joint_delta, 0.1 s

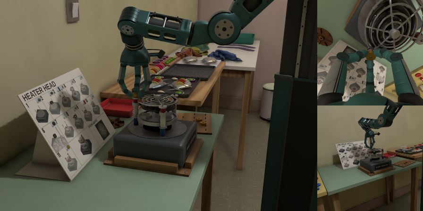R joints 64 37 64 -40 -98 -97, 237 -476 203, 0 1 -100, 90 44 0, 18, tips 0 -16 151, 16 9 152, -15 9 151. Torso joints 839. Base. Camera 1165 191 517, -81 -51 -30, -53 85 1

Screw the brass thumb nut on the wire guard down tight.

R498506492498482523503t500528482i463478469m535480471 B500500500
